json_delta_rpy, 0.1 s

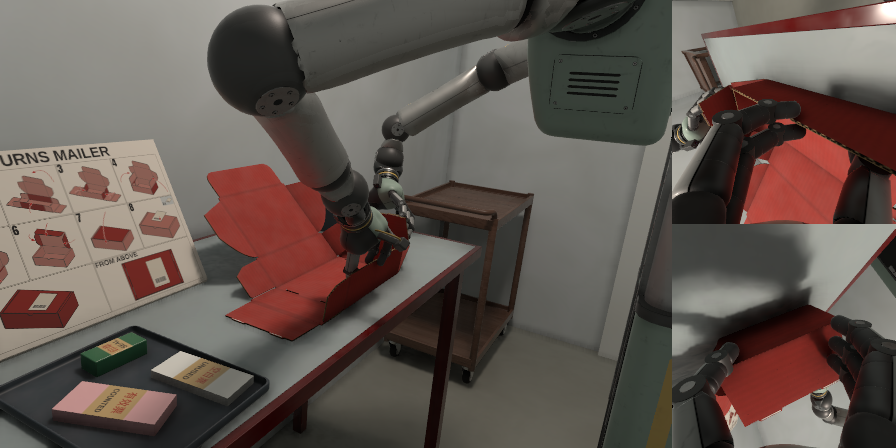R 461 -187 66, -32 72 -62, -93 -10 35, 96, tips 0 -58 145, 23 55 147, 0 55 147, -23 55 146. L 390 0 73, 9 -73 -68, 20 68 -70, 48, tips 0 79 143, 23 5 134, 0 14 133, -23 -74 147. Base. Camera -17 865 407, 48 -83 -28, -86 -51 6

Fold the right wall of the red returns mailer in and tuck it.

{"right": {"grip": 0.74, "thumb": {"thumb_x": 0.0, "thumb_y": 0.9, "thumb_z": 0.6}}, "left": {"grip": 0.39}}
